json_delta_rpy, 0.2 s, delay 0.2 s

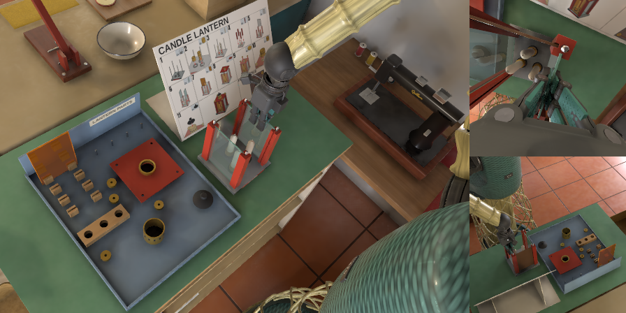R 576 -269 166, 1 2 -100, -15 -99 -2, 3. Base. Camera 356 394 1056, 19 -50 -85, -79 -59 17

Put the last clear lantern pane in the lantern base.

{"arm": {"grip": 0.00}}
